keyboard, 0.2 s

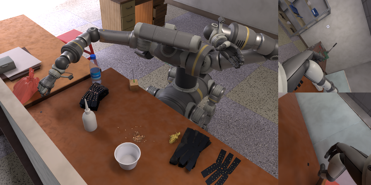R -506 829 929, -44 84 -33, -15 -43 -89, 9, tips 14 24 91, 14 56 91, 5 36 63, -8 34 56, -18 33 50. L 336 466 751, -39 -13 -91, -86 -30 41, 81, tips 13 10 103, 18 -89 104, 3 -89 105, -11 -90 102, -24 -88 86. Camera 1687, 0 65 76, 100 0 0

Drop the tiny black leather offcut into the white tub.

R> d3 f9 s1 i2 e1 l3
